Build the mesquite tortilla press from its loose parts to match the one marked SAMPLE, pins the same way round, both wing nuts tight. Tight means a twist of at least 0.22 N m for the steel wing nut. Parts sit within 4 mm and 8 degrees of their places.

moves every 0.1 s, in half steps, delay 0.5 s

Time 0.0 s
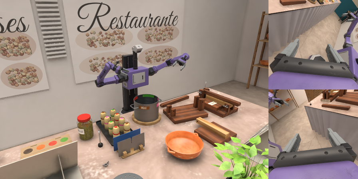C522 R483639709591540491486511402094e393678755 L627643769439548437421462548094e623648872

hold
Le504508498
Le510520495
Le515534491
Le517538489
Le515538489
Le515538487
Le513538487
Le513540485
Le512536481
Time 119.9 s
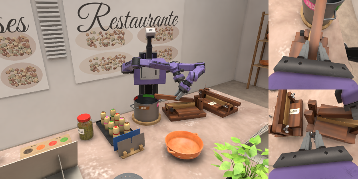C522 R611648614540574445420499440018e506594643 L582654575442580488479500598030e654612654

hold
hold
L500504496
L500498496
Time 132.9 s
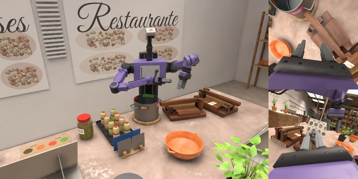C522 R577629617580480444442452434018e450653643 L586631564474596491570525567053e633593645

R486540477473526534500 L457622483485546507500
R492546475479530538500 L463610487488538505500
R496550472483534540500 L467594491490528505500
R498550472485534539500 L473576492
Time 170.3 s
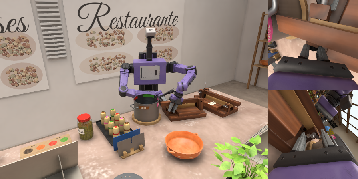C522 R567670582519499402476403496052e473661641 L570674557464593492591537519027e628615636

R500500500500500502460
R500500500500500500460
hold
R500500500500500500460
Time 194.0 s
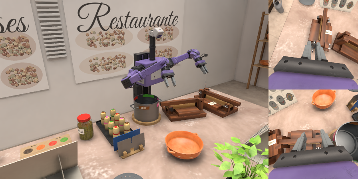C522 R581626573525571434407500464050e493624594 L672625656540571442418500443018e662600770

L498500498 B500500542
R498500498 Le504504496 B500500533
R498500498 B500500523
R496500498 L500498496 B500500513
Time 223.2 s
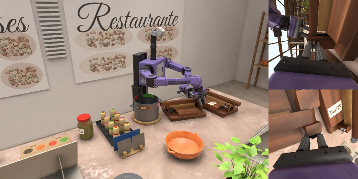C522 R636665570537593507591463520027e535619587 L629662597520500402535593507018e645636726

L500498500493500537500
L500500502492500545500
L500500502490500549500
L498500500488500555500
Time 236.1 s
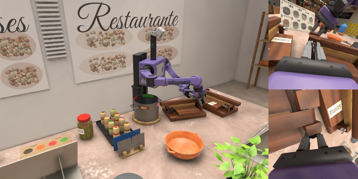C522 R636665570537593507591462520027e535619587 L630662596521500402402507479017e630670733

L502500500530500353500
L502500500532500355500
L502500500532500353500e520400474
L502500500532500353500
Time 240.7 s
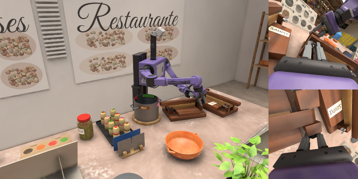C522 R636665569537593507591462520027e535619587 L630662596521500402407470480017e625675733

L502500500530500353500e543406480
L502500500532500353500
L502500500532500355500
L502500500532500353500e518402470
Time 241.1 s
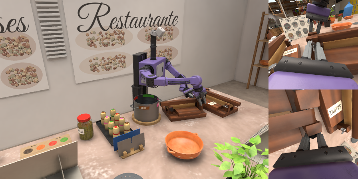C522 R636665569537593507591462520027e535619587 L630662596521500402417554482017e637661732

L502500500530500353500
L502500500530500353500
L502500500529500361500
L502498500524500396500
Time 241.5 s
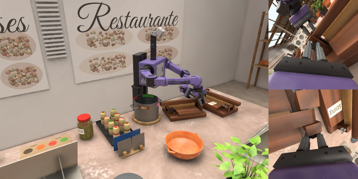C522 R636665569537593507591462520027e535619587 L630662596520499402469595493017e642650730

L502498500514500445535
L502498500497500514500
L500500500484500576500e508556521
L500500500475500616500
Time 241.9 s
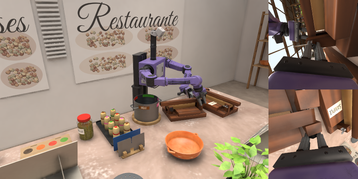C522 R636665570537593507591462520027e535619587 L630662596520500402544589509017e644635725

L500500502471500637500
L502500502470500643500
L502500502470500645500
L502500502470500647500e478602530
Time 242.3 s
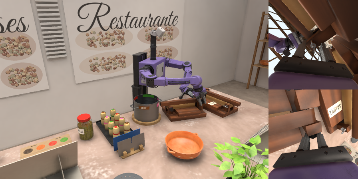C522 R636665569537593507591462520027e535619587 L630662596520500402573567515052e644629723

L502500502470500647500
L502500502468500647500
L502500502468498647500
L500500502468498647500
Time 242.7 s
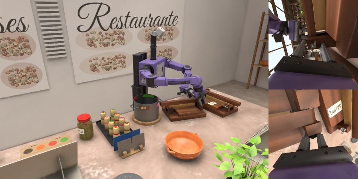C522 R636665569537593507591463520027e535619587 L630662596520500402522597505052e644639726

L500500502468498647500
L502500502468500647500
L502500500468500647500
L502500500470500645500
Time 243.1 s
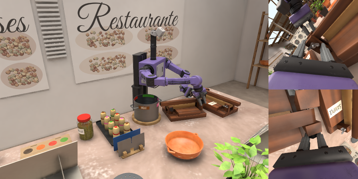C522 R636665569537593507591463520027e535619587 L630662596520500402440579488052e639658731

L502500500471500639500
L502500502478498604500
hold
hold
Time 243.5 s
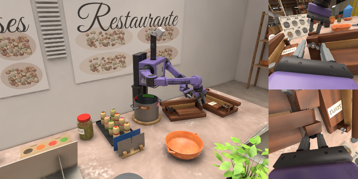C522 R636665569537593507591463520027e535619587 L630662596520500402403512480052e630670733

L500498500497500508460
L498500500498500502460
L500500500500500500460
L500500500500500500480
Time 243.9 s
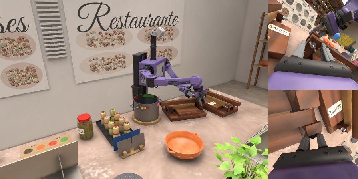C522 R636665569537593507591463520027e535619587 L630662596520500402417447483052e621677733

L500500500501500492500
L500500500509500457500
L500500500517500414500e540474503
L500500500524500382500
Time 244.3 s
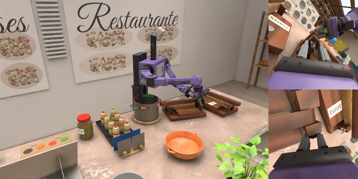C522 R636665569537593507591463520027e535619587 L630662596520500402421440484020e620677733

L500500500529500363500
L500500500530500357500
L502500500530500353500
L502500500530500353500
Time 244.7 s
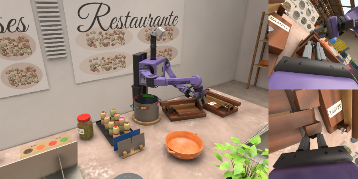C522 R636665569537593507591462520027e535619587 L630662596520500402416448483017e623676733

L502500500532500353500e557412487
L502500500532500353500
L502500500532500353500
L502500500530500353500
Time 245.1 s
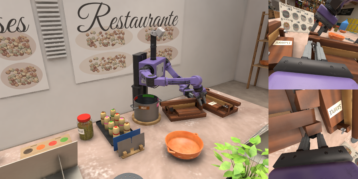C522 R636665570537593507591462520027e535619587 L630662596521500402404517479017e633667732

L502500500530500353500
L502500500530500353500
L502500500532500353500e510400473
L502500500532500353500
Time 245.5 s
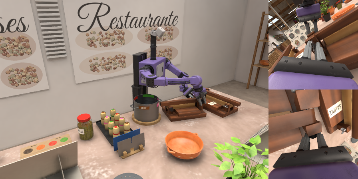C522 R636665569537593507591462520027e535619587 L630662596521500402444582488017e641653730

L502500500531500361500
L502498500522500396500
L502498500512500445535
L502498500497500514500
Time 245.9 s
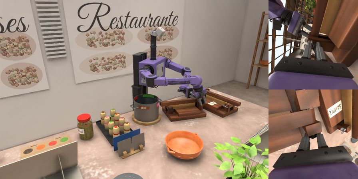C522 R636665570537593507591462520027e535619587 L629662596520499402507600501017e644642727

L500500502486500575500
L500500502477500616500e511580533
L500500502471500637500
L502500502470500645500
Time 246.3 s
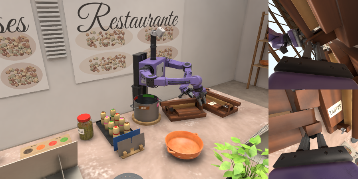C522 R636665569537593507591462519027e535619587 L630662596520500402574565515017e643627722

L502500502468500647500
L502500500468500647500
L502500500468500647500e470602525
L502500502470500647500
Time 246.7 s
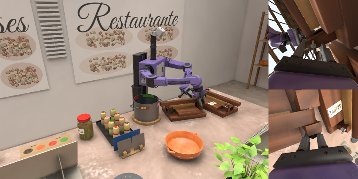C522 R636665569537593507591463520027e535619587 L630662596520500402556582512052e644631724

L502500502470500647500
L502498502470498645500
L500498502470498645500e437590513
L500500502468498645500
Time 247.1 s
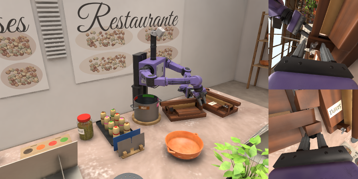C522 R636665569537593507591463520027e535619587 L629662596520500402484599497052e643646728

L502500502468498647500
L502500502468498647500
L504500502469500639500
L502500500478500604500
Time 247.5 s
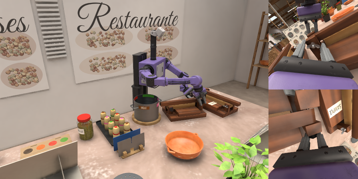C522 R636665569537593507591463520027e535619587 L630662596520501402415550483052e636663732

hold
hold
L500500500497500508460
L500500502498500502460
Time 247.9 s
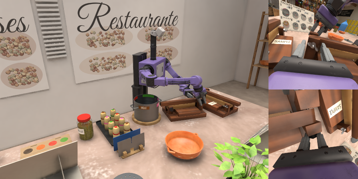C522 R636665569537593507591463520027e535619587 L630662596520501402403483480052e627672733

L500500502500500500465
hold
L500500500500498500500
hold
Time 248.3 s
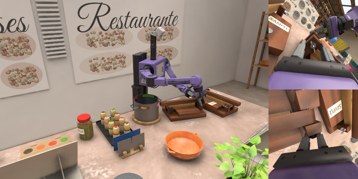C522 R636665569537593507591463520027e535619587 L630662596520501402421441483050e621677732

hold
L500500500500500500500
hold
hold
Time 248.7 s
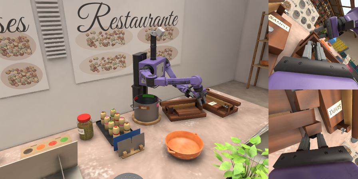C522 R636665570537593507591462519027e535619587 L630662596520500402421441484017e620677732

hold
L500500500509500457500
L500500500517500414500
L500500500526500377500
L500500500529500361500
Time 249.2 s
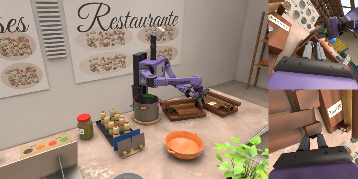C522 R636665570537593507591462520027e535619587 L630662596520500402421441484017e620677732

L500500500530500355500
L500500502530500353500
L502500502530500353500
L502500502530500353500
L502500500530500353500
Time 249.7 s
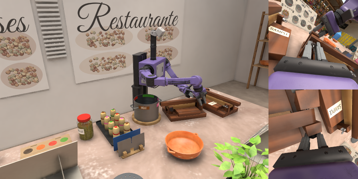C522 R636665570537593507591462520027e535619587 L630662596520500402407469481017e625674732

L502500500530500353500e541406483
L502500500530500353500
L502500500530500353500
L502500502530500353500
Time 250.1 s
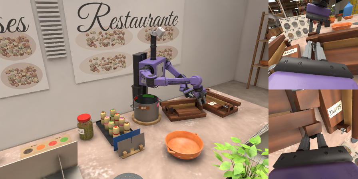C522 R636665570537593507591462520027e535619587 L630662596521500402413545482017e636663732

L502500502530500353500e508404471
L502500502530500353500
L502498502529500361500
L502498502522500396500
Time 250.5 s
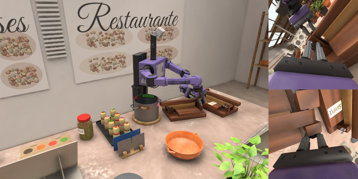C522 R636665570537593507591462520027e535619587 L629662596520500402478598495017e643645728

L502498500512500445535
L502498500497500514500
L500498500484500574500e510550523
L500500500477500616500
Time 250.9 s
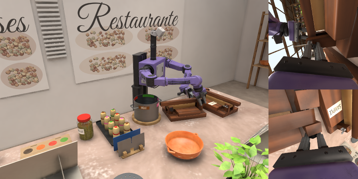C522 R636665570537593507591462519027e535619587 L630662596520500402552585510017e644631723

L500502500471500637500
L502500502470500645500e499602534
L500500502468500647500
L502500502470500647500
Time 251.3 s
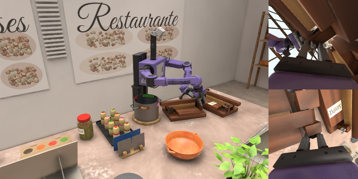C522 R636665570537593507591462519027e535619587 L630662596520500402575564515049e643626722

L502500500468500647500
L502500500470500647500e462600523
L502500502468498645500
L502500502470498645500
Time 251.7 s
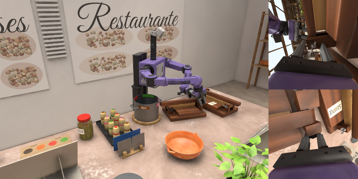C522 R636665570537593507591463520027e535619587 L630662596520500402512599503052e644642727

L502500502468498645500
L502500502468500647500
L502500500468500647500
L502500500468500647500
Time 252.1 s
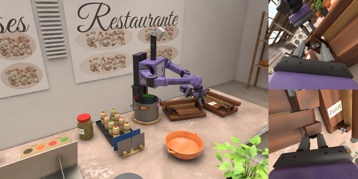C522 R636665570537593507591463520027e535619587 L630662596520501402440579488052e639657731

L502500500471498639500
L502500502478498604500
hold
hold
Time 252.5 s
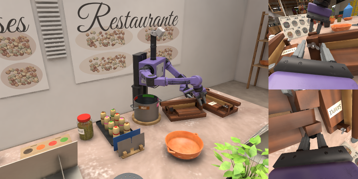C522 R636665570537593507591463520027e535619587 L630662596520500402405523480052e633667732

L500500500497500510460
L498500500498500502460
L498500500500500500460
L500500500500500500480
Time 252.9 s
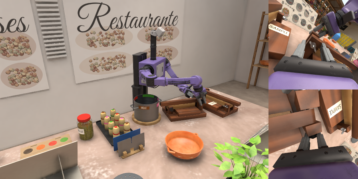C522 R636665570537593507591463520027e535619587 L630662596520500402415451482052e623676732

L500500500501500492500
L500500500509500457500
L500500500517500414500
L500500500524500382500
